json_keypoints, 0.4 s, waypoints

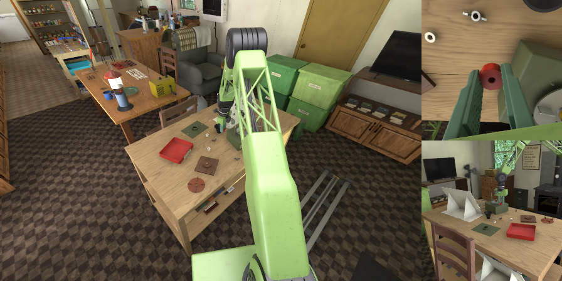R 928 -31 120, 0 1 -100, 77 -64 -1, 24. Base. Head -8 43. Camera 22 183 892, 72 -10 -68, -14 -99 0
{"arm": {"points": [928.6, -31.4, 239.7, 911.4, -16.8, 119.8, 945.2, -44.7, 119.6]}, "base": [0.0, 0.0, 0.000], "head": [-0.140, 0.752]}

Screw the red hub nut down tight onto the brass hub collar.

{"arm": {"points": [954.2, -70.8, 251.1, 936.9, -69.0, 131.2, 971.0, -71.6, 131.1]}, "head": [-0.142, 0.751]}
